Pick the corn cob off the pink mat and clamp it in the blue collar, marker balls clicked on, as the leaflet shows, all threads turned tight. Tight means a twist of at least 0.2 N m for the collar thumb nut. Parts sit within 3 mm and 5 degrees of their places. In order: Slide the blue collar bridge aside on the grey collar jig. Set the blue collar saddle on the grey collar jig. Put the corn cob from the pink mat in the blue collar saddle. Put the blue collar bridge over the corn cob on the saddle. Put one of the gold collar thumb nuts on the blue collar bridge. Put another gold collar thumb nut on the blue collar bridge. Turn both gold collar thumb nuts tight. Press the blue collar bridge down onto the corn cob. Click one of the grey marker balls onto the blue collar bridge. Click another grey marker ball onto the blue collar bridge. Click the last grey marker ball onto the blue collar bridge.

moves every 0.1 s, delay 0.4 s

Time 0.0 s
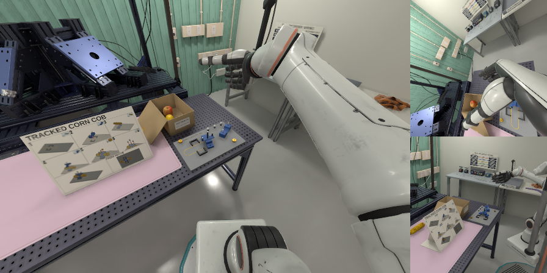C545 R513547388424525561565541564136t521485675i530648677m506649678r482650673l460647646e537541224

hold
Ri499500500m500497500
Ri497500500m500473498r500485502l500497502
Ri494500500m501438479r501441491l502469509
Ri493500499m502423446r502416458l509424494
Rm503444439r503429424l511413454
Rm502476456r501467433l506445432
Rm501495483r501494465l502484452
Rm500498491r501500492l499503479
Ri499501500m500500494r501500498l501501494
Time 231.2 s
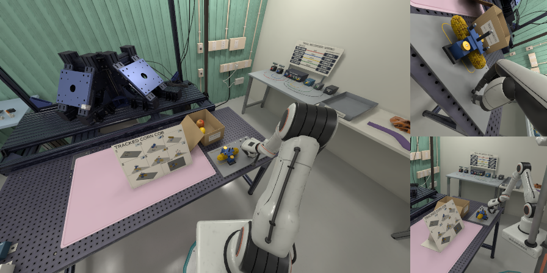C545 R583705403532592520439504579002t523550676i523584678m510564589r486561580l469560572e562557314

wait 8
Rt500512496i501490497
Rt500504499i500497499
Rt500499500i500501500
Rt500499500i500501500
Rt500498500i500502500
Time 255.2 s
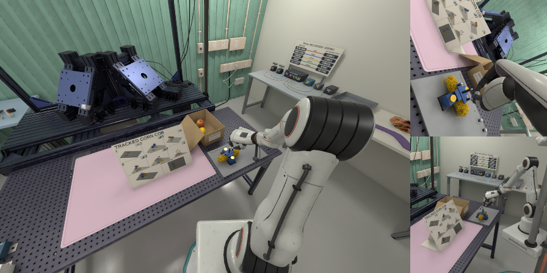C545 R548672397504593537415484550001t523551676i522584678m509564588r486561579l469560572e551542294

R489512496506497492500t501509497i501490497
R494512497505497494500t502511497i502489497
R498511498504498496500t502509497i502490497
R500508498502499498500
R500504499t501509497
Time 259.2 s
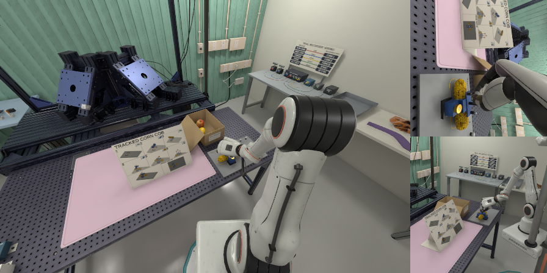C545 R536683393517581556406496535001t523551676i522583678m509564588r486561579l469560572e546542296

R500502499
hold
R501502499
hold
hold
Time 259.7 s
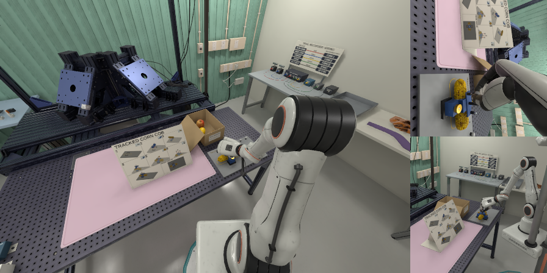C545 R536683393517581556406496535000t523552676i523583678m509564588r486561579l469560572e546542296

R500499500500500500500
hold
hold
R501500499
hold
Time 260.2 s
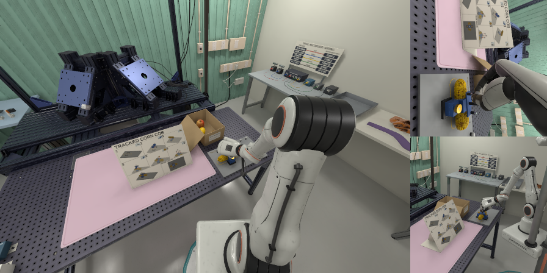C545 R536683393517581556406495535000t523552676i523583678m509564588r486561579l469560572e546542297

hold
hold
R500498500
R500497500
R500497499t503517495i502482494
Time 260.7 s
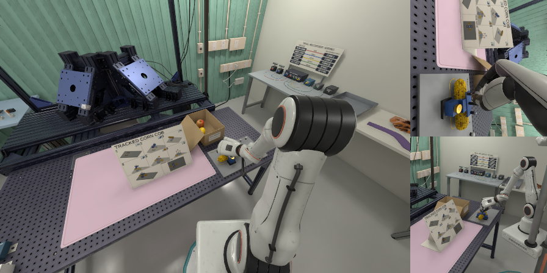C545 R536683393517581556406495535000t523552676i523583678m509564588r486561579l469560572e546542296

R500499497t503510498i501490497
Rt502509497
R500501499
R500502500i501490497
R500502500
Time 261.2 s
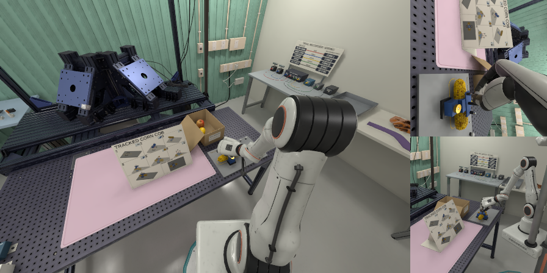C545 R536682393517581556406496535000t523552676i523583678m509564588r486561579l469560572e546542296

R500503499t501511497i502488496
Rt501514496i502485495
R501502500t498511497i502488496
Rt498507498
Rt497495503i499505503m499498517r500496515l501496513
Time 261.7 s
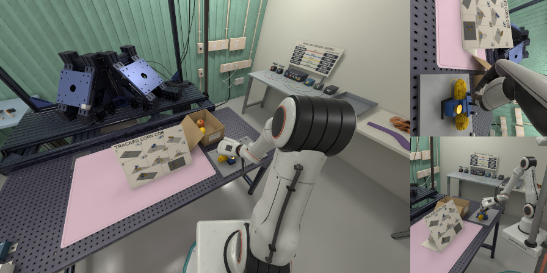C545 R536683393517581556406495535001t524551676i522584678m509564588r486561579l469560572e546542296

R500499499t497497503i499503503
Rt498499502i500501502l501497510
Rt499504500i500496500
Rt500502499
Rt501511496i502489496m500500498r500500498l500500498
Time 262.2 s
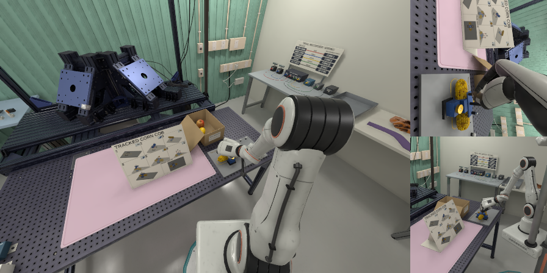C545 R536684393517581556406496535000t524558675i523577676m509563592r486560582l469558575e546542297

Rt502520493i504480492m501500495r500500496l501500496
Rt502520493r500500496l501501496
Rt501511496i501490496m501500495r500500496l502501496
Rt500507497i500493497m500500498l501500498
R500497499t500495499i499504499m500500502r500500501l501500501
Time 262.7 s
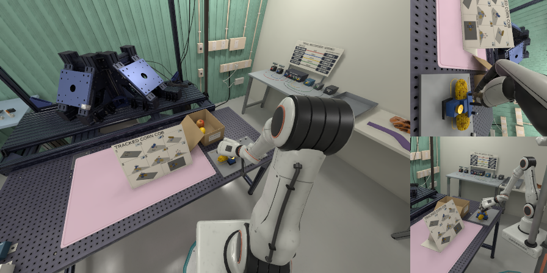C545 R536684393517581556406496535000t522558676i523576678m508562605r486557594l470555584e546542297

R500494499t499482501i498516501m500499505r500500503l500500502
R501490499t500478501i498520501l500499502
R500487501500499500500m499500503r500500503l500500503
R500484504500498500500t500492500m499501502r500500503
R499483508500496499500t500499500l500500502
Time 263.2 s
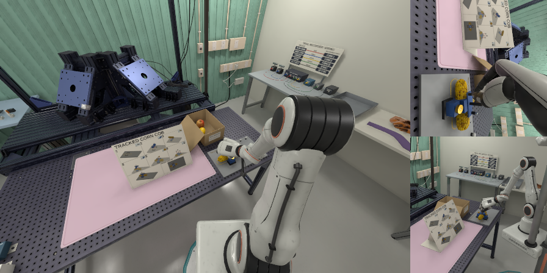C545 R536684393517581556406495535000t521559675i523576677m509562600r486557589l471556580e546542297

R498483513499493499500l500500501
R498484519499490499500
R498488525499487499500
R498494529499485498500
R498498533499483498500
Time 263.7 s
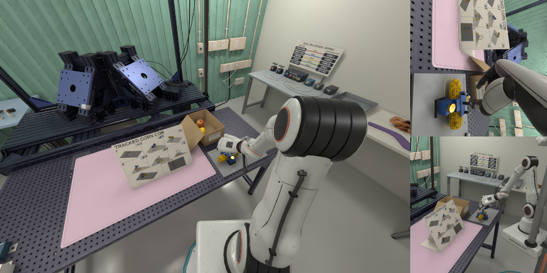C545 R536677395516581557405496531020t521537676i522596678m509562605r486557594l470556584e545540292

R499502536500482498500
R500507537500483498500
R500512536499484498500
R500516533500485498500
R500521529500487498500
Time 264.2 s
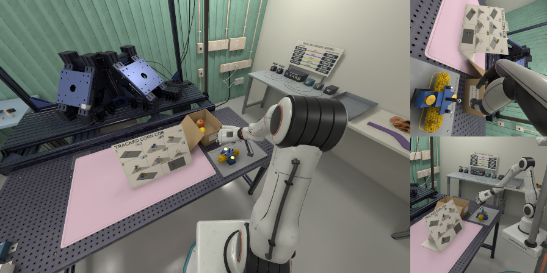C545 R534672410504582557400500506019t521538677i522596678m509562605r486557594l470556584e548545302

R499524524501490499500
R499527519501493499500
R499529512501496499500
R499528507501498500500
R499526504501499500500t500501500
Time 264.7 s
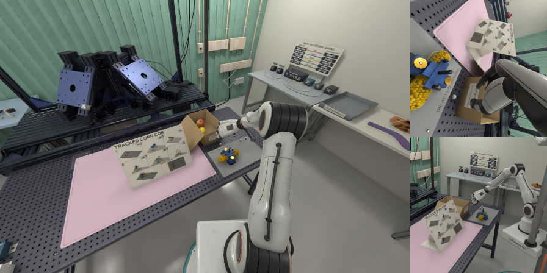C545 R533680429490583555403504476019t521538677i522596678m509562605r486557594l470556584e552563323

R499521502
R499516500
R500510500
R500506499
R500503499
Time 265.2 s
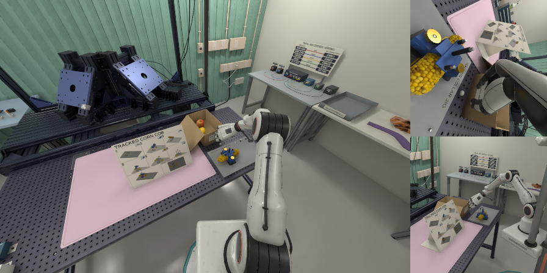C545 R532695435486583554406505467019t521538677i522596678m509562605r486557594l470556584e554577334

hold
hold
hold
R501501499i501500500m499500500
R501504500
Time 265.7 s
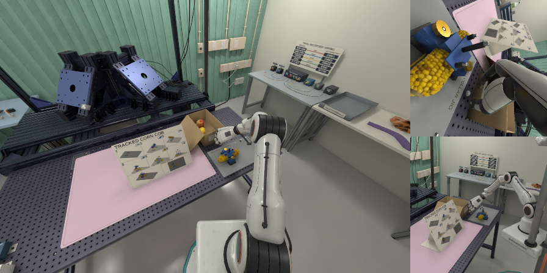C545 R532701436486583554406505467019t521539677i522596678m509562605r486557594l470556584e554581336

R502507500
R502509500
R502509499
R501508499
R500505499
R500504499
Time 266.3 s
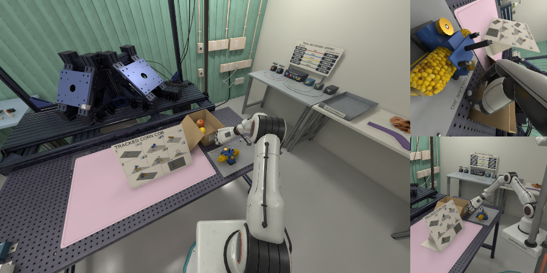C545 R532703436486583554406505467019t521539677i523596678m508562605r486557594l470556584e554582336

hold
hold
hold
R500500499500500499500
R500501499
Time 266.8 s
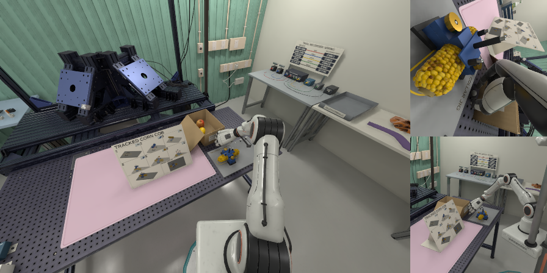C545 R533708436486583554406505467019t521539677i523596678m508562605r486557594l470556584e555585338

R500502499
R500502499
R500499499
Ri499500500
hold
Rm499500500
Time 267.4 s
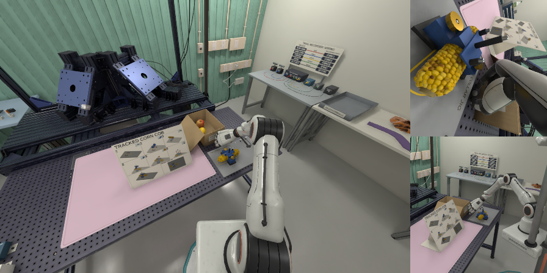C545 R533708436487583554406506467018t521539677i523595678m508562605r486557594l470556584e554585338

hold
Ri501500500
Ri501501500m499500500
Rm498500500
Rt500503500i501499500m499500500
Rt500505500i501498500
hold
Rt500504500m499500500
Rt500504500
R501501499t500504500i501499500
Rt500504500i501503500m499500500
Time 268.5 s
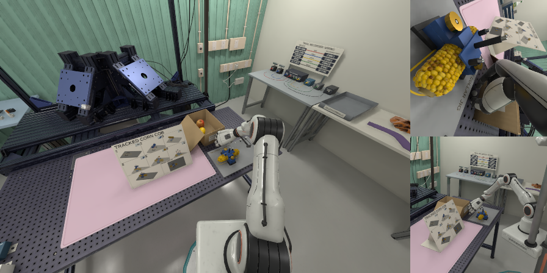C545 R533708436487583554406506467015t521542677i525595678m506562605r486557594l470556584e554585338

Rt500504500
Rt500504500i501504500m499500500
Rt500504500i501505500m499500500
Rt500504500i501505501
Rt499504500i500506501m499500500
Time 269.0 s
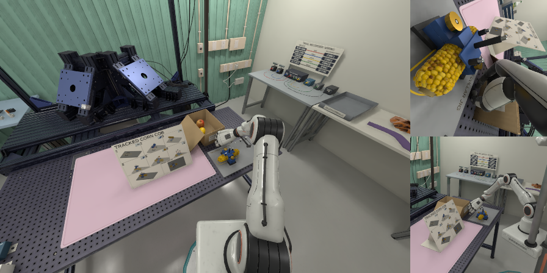C545 R533708436487583554406506467009t522548677i526595678m505562605r486557594l470556584e555585338

Rt499503500i500507501m499500500
Rt499504500
Rt500504500m499500500
Ri501506501m498500500
Rt500500499i501504500
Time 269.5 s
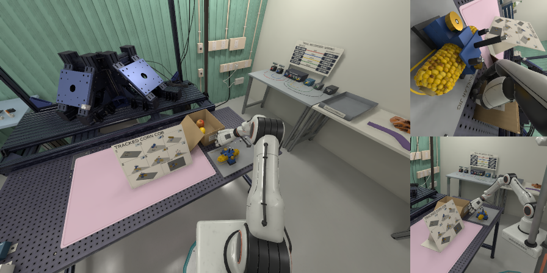C545 R533708436487583554406506468004t521554677i527597678m504562605r486557594l470556584e555585338

R499502498t501506497i502497499m499500498r500500497l500500498
Rt502513495i503489498m499499495r500500496l500500496
Rt502517494i503485497r500500496l501500496
Rt501511496i502488497m499499495r500500496l501501496
Rt500502499i498497499m501500495r500500496l501501496
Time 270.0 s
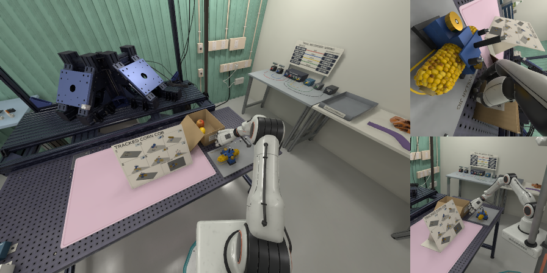C545 R533707437486583554406506468001t521558676i528599678m503562605r486557594l470556584e555585338

Ri497502501m502500495r500500496
Rt500499501i496501501m503500496r500501496l500501497
Rt501501500i498499500m503501496r500501497l500501497
Rt501504499i498496499r499501497
Rt501505498i499495498m502501497r499501497l500501498
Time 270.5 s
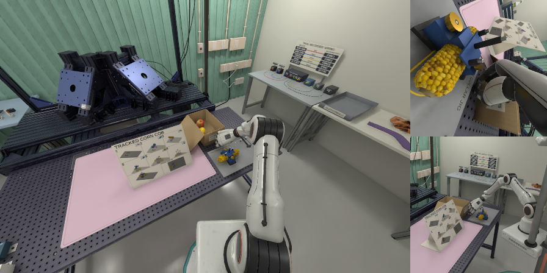C545 R533708436486583554406506467000t522571672i530588675m503561598r486557587l470557578e555585338

Rt501506498i499494498m501502498r499502498
Rt501501500i499498500m501501496r500501497l500501497
Rt499489505i497509503m501499514r500498512l500497511
Ri498507503
Rt500491503i498504502r500499511
Ri499499501l501500503
Ri499497500
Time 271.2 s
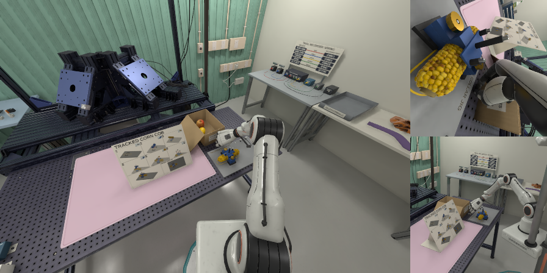C545 R533708436487583554406506467000t522571672i525588675m507563591r486559581l469559573e554585338

Ri500496500
Ri500495500
Ri501495500
Ri501494500
Ri501494500
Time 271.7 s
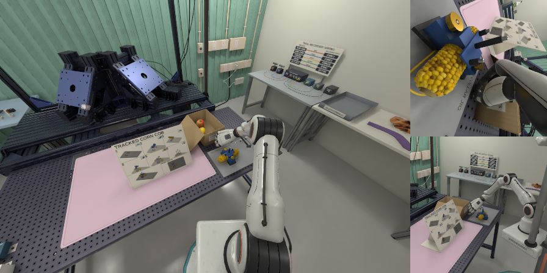C545 R533708436487583554406506467000t521560676i523592678m508561605r486557594l470555585e554585338

Ri501494500
Rt500498501i500494500
Ri500494499
R500497499t500498500i500493499
R500493499t500495500i500499500m501500500
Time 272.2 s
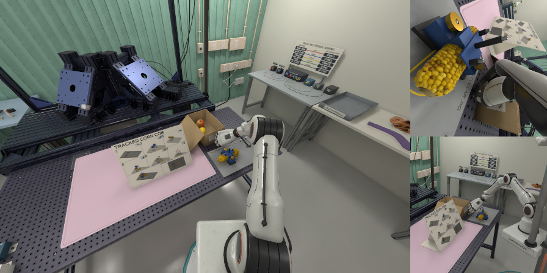C545 R533708436487583554406506467000t521560676i523585679m508561606r486557594l470555585e555585338

R500490499t500489500i499507500
R500488499t500485500i498514500
R501487499t500485500i498514500
R501487498
R501491498i499504500
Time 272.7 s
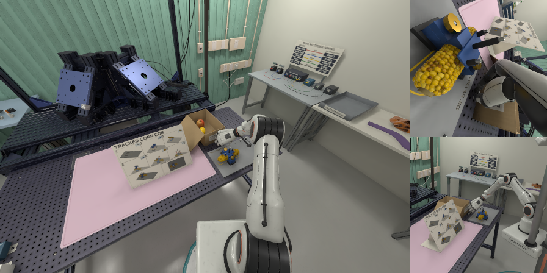C545 R533706436487583554406506467000t521556677i524579678m509562606r486557594l470555585e554584337

hold
R500499499
hold
hold
hold
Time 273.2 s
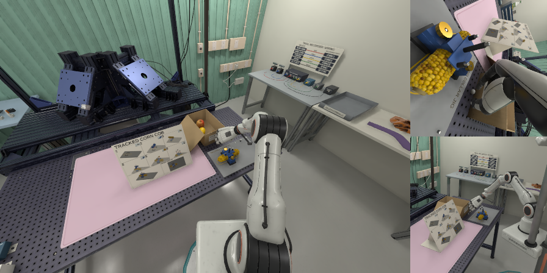C545 R533701436487583554406506467017t521539677i522593678m509562606r486557594l470555585e554580336

R499499500501498501500
R498500501502496501500
R496501503503492501500
R493502505504489502500
R492503506505487503500
R493504506505487502500
R495505504503490502500
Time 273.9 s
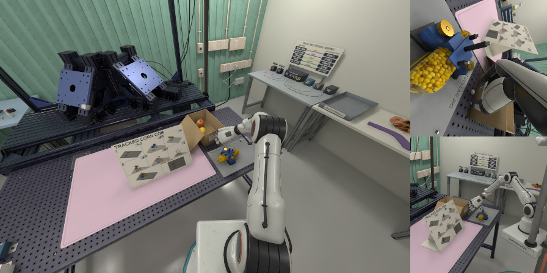C545 R533701436485582555407506465017t521539677i521594678m509562606r486557594l470555585e554581336

R496507502502494501500
R498508501
R499507500
R500505499
R500503499
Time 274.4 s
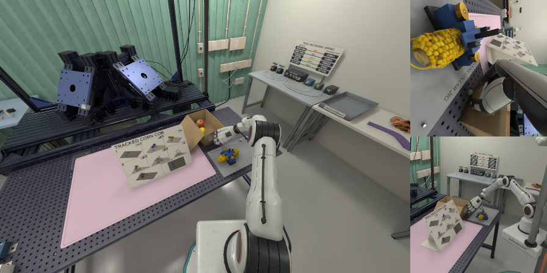C545 R528703439469578555416506445017t521539677i521594678m509562606r486557594l470555585e555592340

R500501499
R500500499
hold
hold
hold
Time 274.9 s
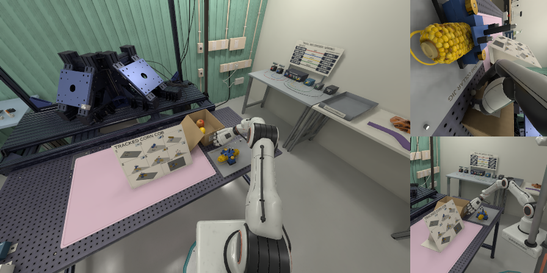C545 R528707440468577555418506444017t521539677i521594678m509562606r486557594l470555585e555595342

R500500499
R500501499
R500501499
R500501499
hold
R500501499
hold
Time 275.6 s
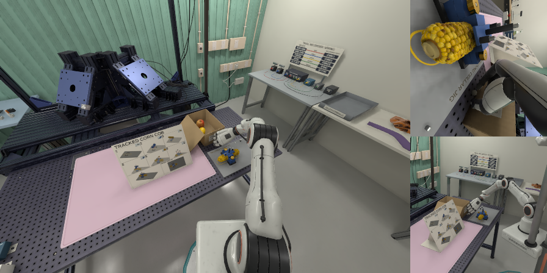C545 R528708440468577555417506444017t521539677i521594678m509562606r486557594l470555585e555596342

R500500499
R500499499
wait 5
R500498499i500501500
R500498500
R500498500
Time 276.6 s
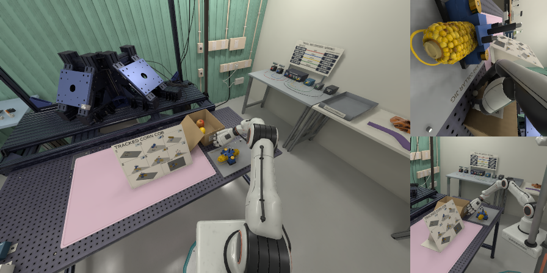C545 R527709440468577555417506444017t521539677i521593678m509562606r486557594l470555585e555596342

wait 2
Rt500506500i500494500
hold
Rt500506500i500494500
Rt500505500i501494500
Rt500505500i501494500
Rt500505500i501494500
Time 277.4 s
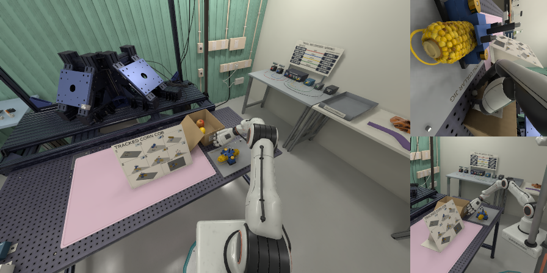C545 R527708440468577555417506444016t521540677i522593678m509562606r486557594l470555585e555596342

Rt500505500i500494500
Rt500504499i500495499l500500499
Rt501510496i502490496m500500496r500500497l500501497
Rt502516494i503484493m500499495r500500496l501500496
R500499499t502518494i503483494r500500496l501501496
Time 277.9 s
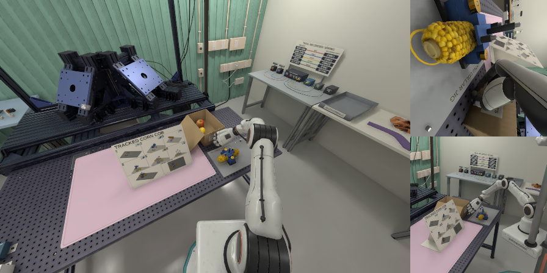C545 R527708440468577556417506444003t521548677i523584679m509562605r486557594l470555585e555596342

Rt502519494m500500495r500500496l501501496
Ri502484494m500500495r500500496l501501496
Rt503520494i503483494r500501496
Rm500500496r500501496l500501497
Rt503521493m500500496r500501496l500501497
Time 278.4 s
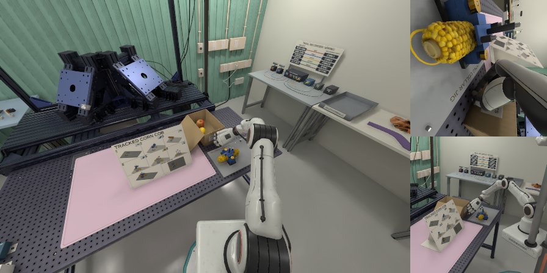C545 R527708440468577555417506444000t521549676i523581678m509561601r486557590l470556581e555596342

R500498499m500500496r499501496l500501497
R501495498m500501496r499501497l500501497
R502492497
R504488496499501500500m500501497r500502498l500501498
R507485495498502500500m500502498
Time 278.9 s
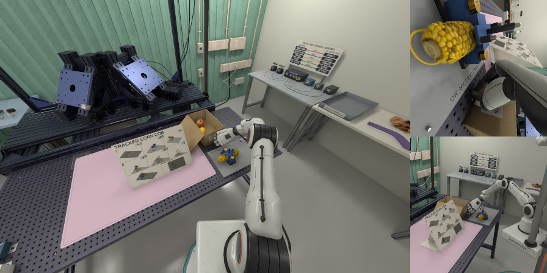C545 R527708440468577556417506444000t521549676i524580678m509561594r486558584l470558576e555596342

R511482494496503501500
R515482493494505501500t504520493r499502499
R517482494492507501500
R519484495490509501500
R521487496489511502500
